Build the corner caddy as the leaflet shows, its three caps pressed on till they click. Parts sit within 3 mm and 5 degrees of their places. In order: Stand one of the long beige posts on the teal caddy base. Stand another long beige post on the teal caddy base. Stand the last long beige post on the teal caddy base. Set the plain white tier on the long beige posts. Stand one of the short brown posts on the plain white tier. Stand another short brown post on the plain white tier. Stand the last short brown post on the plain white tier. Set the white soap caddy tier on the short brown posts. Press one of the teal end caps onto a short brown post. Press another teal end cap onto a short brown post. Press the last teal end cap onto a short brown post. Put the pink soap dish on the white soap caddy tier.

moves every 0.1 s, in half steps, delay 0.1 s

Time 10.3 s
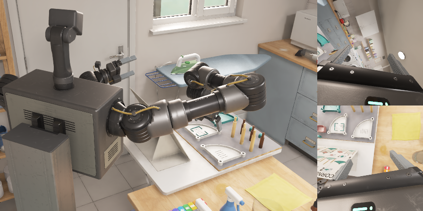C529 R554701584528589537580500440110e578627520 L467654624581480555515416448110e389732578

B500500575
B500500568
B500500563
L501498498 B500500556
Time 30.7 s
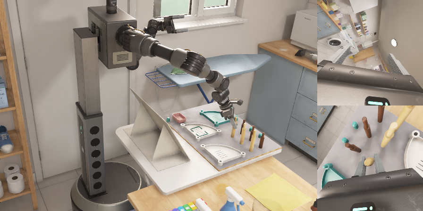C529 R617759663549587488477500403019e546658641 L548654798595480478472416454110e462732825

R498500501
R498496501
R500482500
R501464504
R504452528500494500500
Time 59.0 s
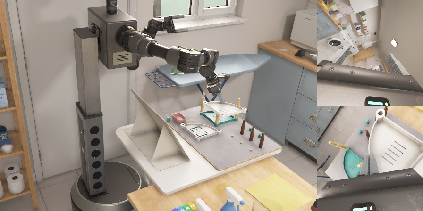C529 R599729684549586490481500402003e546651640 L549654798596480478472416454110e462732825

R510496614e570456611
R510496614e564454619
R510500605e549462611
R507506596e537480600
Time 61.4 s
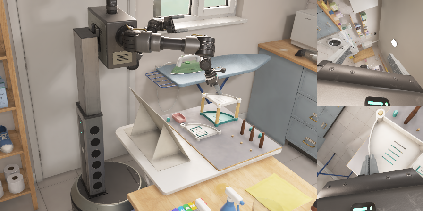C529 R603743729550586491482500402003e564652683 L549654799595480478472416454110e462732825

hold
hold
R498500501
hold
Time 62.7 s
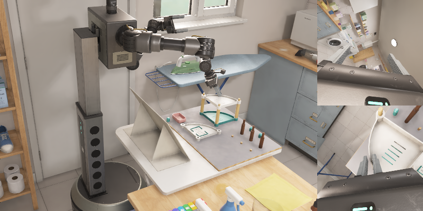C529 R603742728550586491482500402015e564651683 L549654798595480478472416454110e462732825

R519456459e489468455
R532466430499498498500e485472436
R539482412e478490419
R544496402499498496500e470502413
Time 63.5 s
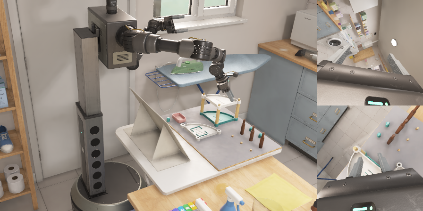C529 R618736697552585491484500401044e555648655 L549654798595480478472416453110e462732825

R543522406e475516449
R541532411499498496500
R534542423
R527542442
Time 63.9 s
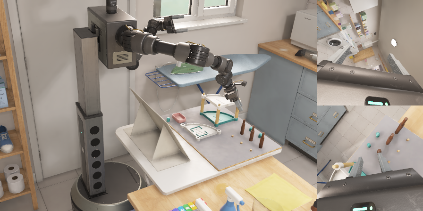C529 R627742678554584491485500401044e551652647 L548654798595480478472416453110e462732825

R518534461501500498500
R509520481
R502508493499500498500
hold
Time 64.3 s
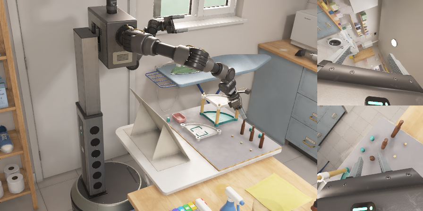C529 R630747673555583492485500401044e550655646 L548654798595480478472416454110e462732825

hold
hold
R502516499
R506536498
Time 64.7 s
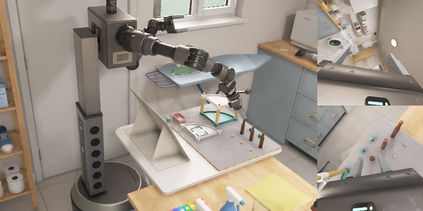C529 R630748673555583491485500401044e551655647 L548654798595480478472416454110e462732825

R508558498
R510568499
R510568499
R508556498
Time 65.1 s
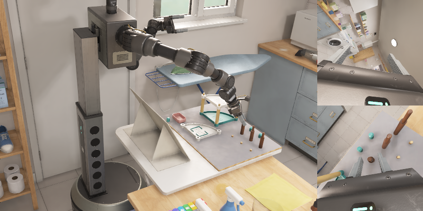C529 R632761673555583491485500401044e553663652 L549654798596480478472416453110e462732825

R504542499
R500528500
R498514501
hold
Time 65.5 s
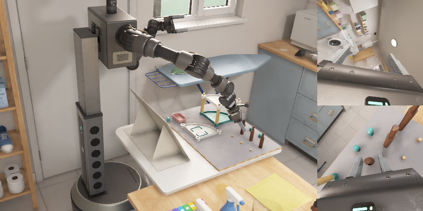C529 R633768672555583491485500401044e554667655 L548654798595480478472416453110e462732825

hold
R500498500500500500460
R500498500500500500460
R500498500500500500460
R500500500500500500463
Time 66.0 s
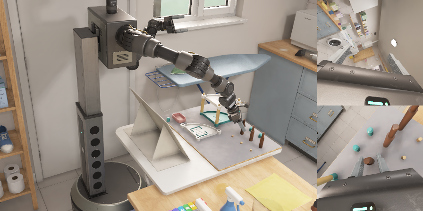C529 R633767672555583492485500401022e554667655 L548654798595480478472416454110e462732825

hold
hold
R499498502
R499484502
R499466502e499472490
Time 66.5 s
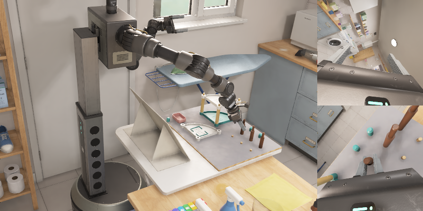C529 R632767672555583491485500401019e554667654 L548654798595480478472416454110e462732825

R498442513500498500500
R492426529500494500500
R487420550500490500500
R485422563500488500500
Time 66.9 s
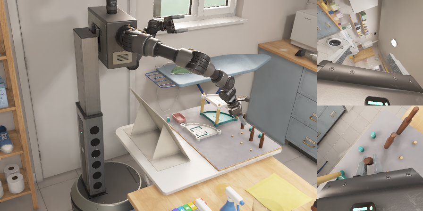C529 R631755676556583493488500401019e553658650 L548653798595480478472416453110e462732825

R486422573500486500500
R486424575501486502500
R484422575501486502500e510456514
R483424576500486500500
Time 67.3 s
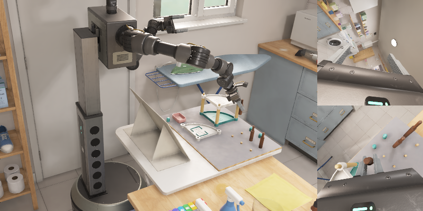C529 R628737693556583500499501400019e553650651 L549654798595480478472416453110e462732825

R483430572498486501500
R485440565498488501500
R489462549501490502500
R494488531
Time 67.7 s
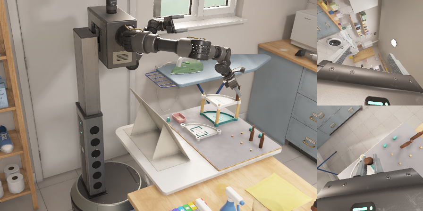C529 R625725705556583504507500400019e555643655 L548654798595480478472416454110e461732824

R498500513
R499500504500498500500
hold
hold
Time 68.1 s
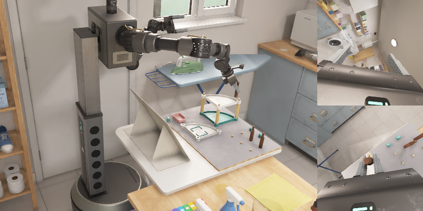C529 R624725707555583505509500400019e555643656 L549654798595480478472416454110e462732824

hold
R517502508
R532506516
R535514519499502498500
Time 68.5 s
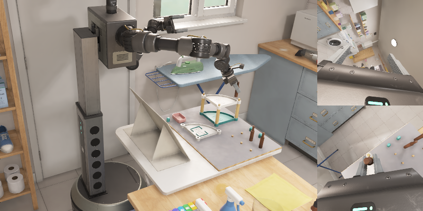C529 R626725708555583505509500400019e557644658 L548653798595480478472416453110e462732824

R527518515
R517518508
R505516503
R498516499
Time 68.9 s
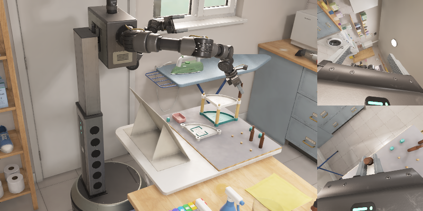C529 R631729711556583504508500400019e559646662 L549654799596480478472416454110e462732824

R498518499
R500520500
R501518502
R500512500e501500504
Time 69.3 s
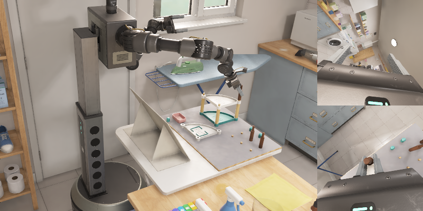C529 R631733711556583504508500400019e559648663 L548654798595480478472416453110e462732824

hold
hold
hold
hold
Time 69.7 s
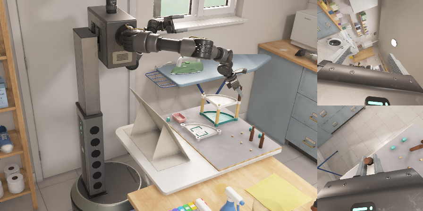C529 R631733711556582505508500400019e559648663 L548654798595480478472416454110e461732824

R500502500501500502522
hold
hold
hold
hold
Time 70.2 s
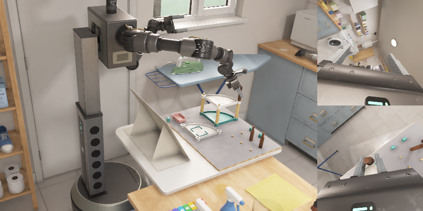C529 R631734711556583505508500400040e559648663 L548654798595480478472416454110e461732824

hold
R498490501
R498476499
R496454499
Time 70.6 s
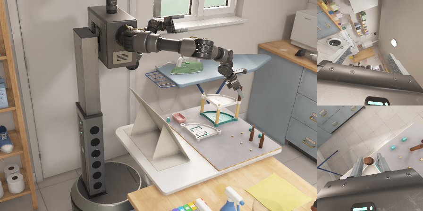C529 R631733711556583505508500400041e559647663 L548654798595480478472416454110e461732824

R492434500
R491422498
R493418490
R499438467499504502504
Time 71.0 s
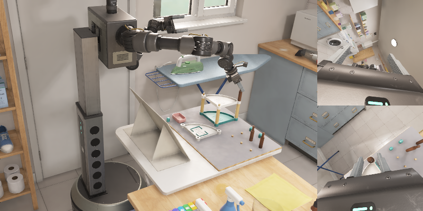C529 R630719710556583505508500400041e557640659 L548654798595480478472416454110e461732824

R506468436499510502500
R514504411499512504500e481500464
R519528401501514504500e481512462
R519540401501514502500e484522465
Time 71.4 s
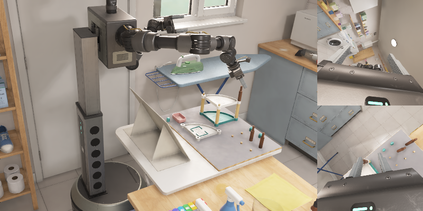C529 R631714697554584501502500400045e553639652 L548654799595480478472416454110e462732825

R519542401501514502500e487524470
R518544403499514502500
R516548406499514504500
R514560413499514504500
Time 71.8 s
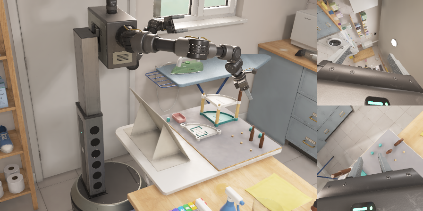C529 R636723677552585496492500400045e551644647 L548653798595480478472416453110e462732825

R514570419501516502500
R511576432501514502500
R509578445501512502500
R506568465501510502500
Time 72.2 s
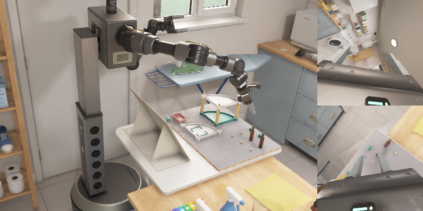C529 R639738661549587491482500402045e552653648 L548654798596480478472416453110e462732825

R502552479501508502500
R499530490
R499512496
hold
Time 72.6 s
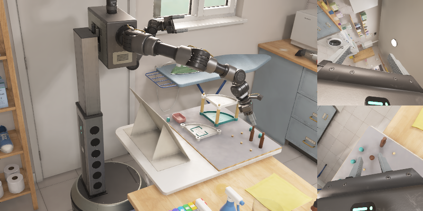C529 R639747656548587489477500403045e553657651 L549654798596480478472416454110e462732825

hold
hold
R502516501
R504534499499502498500
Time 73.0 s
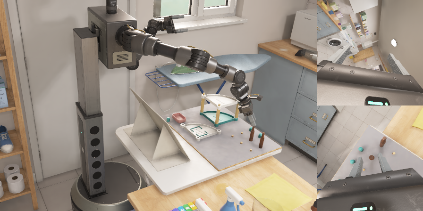C529 R639748656548587489477500403045e553658651 L548654798595480478472416454110e462732825

R508556498
R510568497
R508566500
R506554500
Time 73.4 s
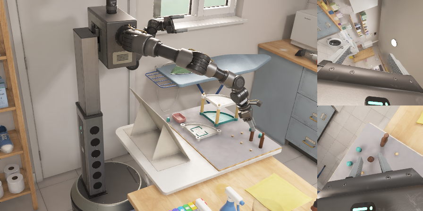C529 R641760656548587488477500403045e555667657 L548654798596480478472416453110e462732825

R502540499499500498500
R500528500
R498514499
hold
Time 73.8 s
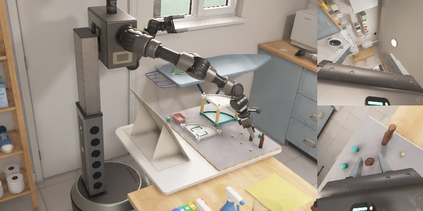C529 R642767656549586488477500403045e555672661 L548654798595480478472416454110e462732825

hold
R500500500498500501460
R500498500498500501460
R501498502500500500460
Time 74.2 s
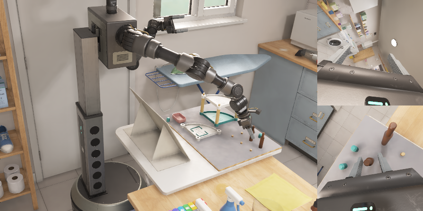C529 R642768656549586488477499403041e556672661 L548654798595480478472416453110e462732825

R500500500500500500460
hold
R498500501
R498498501
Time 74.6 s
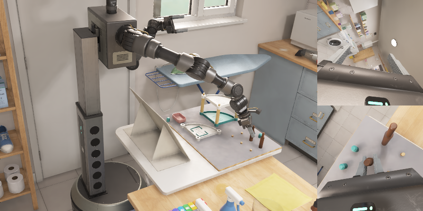C529 R642767656549586488477499403019e556672661 L548654798595480478472416454110e462732825

R500484500
R500466500
R493440506e498446471
R486422515500498500500
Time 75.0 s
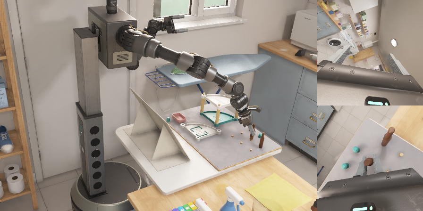C529 R641759657549586488477499403019e555667658 L549654798595480478472416453110e462732825

R477410530502496499500
R467412543501494502500
R456422557501492502500
R447436569501492502500
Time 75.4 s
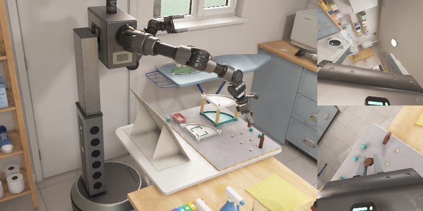C529 R633742666549586490481500402019e552654648 L548654798595480478472416454110e462732825

R441450577500492500500
R438460581500492500500
R437466583500492500500e498474499
R437468583501494502500
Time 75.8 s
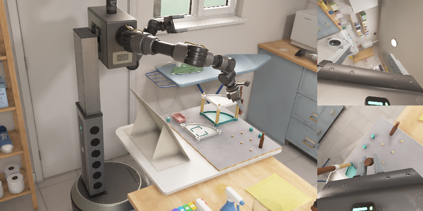C529 R622735680550586493486500401019e549648644 L548654798595480478472416454110e462732825

R435470584501492502500
R435470584501492502500
R435470584498494501500
R437472583498494501500
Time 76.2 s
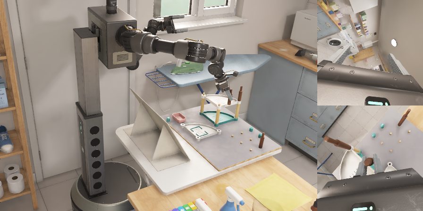C529 R609729696551586495491500400019e551644648 L548653798595480478472416453110e462732825

R435474585501492502500e525470549
R435478585501492502500
R436486581501494502500
R442494573500494500500
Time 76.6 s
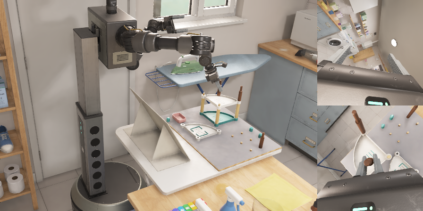C529 R596724713551586498496500400019e556639659 L548654798595480478472416454110e462732825

R456502557
R473508535
R486508517501498502500
hold
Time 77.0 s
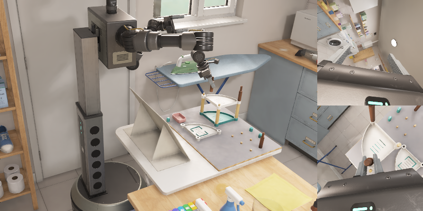C529 R589725721551586499498500400019e560639668 L548654799595480478472416454110e462732825

hold
hold
hold
R488502508e503484518
